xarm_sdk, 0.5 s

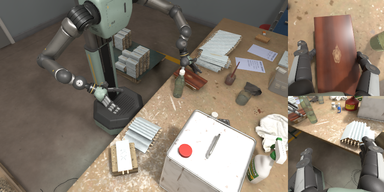R 417 -365 129, 75 43 -51, 50 -87 0, 126, tips 0 -76 145, 23 75 146, 0 74 147, -23 75 146. L 632 142 51, 54 -18 -82, -34 -94 -1, 105, tips 0 64 146, 23 -84 143, 0 -59 148, -23 -78 145. Camera 910 -822 938, -37 53 -76, 81 58 1
right.set_servo_cartesian([416.8, -364.6, 129.3, 179.6, -59.5, 30.2])
right.set_gripper_position(850)
right.move_thumb(0.0, -75.5, 144.9)
right.move_index(23.0, 74.6, 146.3)
right.move_middle(0.0, 74.0, 146.7)
right.move_ring(-23.0, 74.6, 146.3)
left.set_servo_cartesian([631.9, 141.9, 50.6, -179.0, -34.8, -20.4])
left.set_gripper_position(708)
left.move_thumb(0.0, 63.7, 145.5)
left.move_index(23.0, -83.7, 143.3)
left.move_middle(0.0, -59.0, 147.6)
left.move_ring(-23.0, -77.8, 145.3)

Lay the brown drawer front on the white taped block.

right.set_servo_cartesian([444.5, -290.5, 121.4, 180.1, -63.5, 29.8])
right.set_gripper_position(700)
right.move_thumb(0.0, -54.9, 148.4)
right.move_index(23.0, 59.4, 148.7)
right.move_middle(0.0, 60.7, 149.1)
right.move_ring(-23.0, 59.4, 148.7)
left.set_servo_cartesian([631.4, 141.4, 51.7, -179.1, -34.8, -20.3])
left.set_gripper_position(733)
left.move_thumb(0.0, 65.8, 145.1)
left.move_index(23.0, -84.7, 143.3)
left.move_middle(0.0, -60.4, 147.5)
left.move_ring(-23.0, -78.3, 144.6)
